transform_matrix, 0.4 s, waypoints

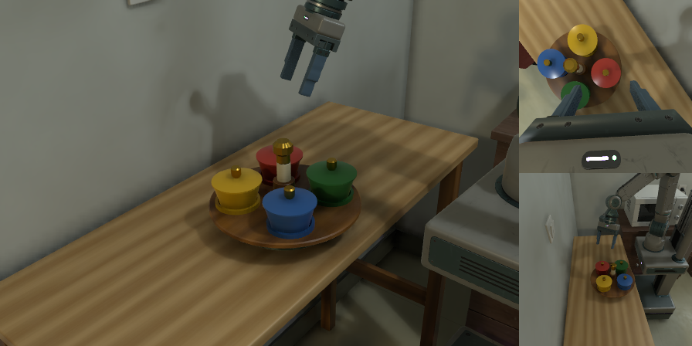R 437 223 235, 18 34 -92, 89 -46 0, 80. Camera -190 932 574, 63 -61 -48, -71 -70 -5
matrix: 0.419 0.890 0.178 0.437 0.821 -0.455 0.345 0.223 0.388 0.002 -0.922 0.235; gripper: 0.080

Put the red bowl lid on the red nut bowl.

done
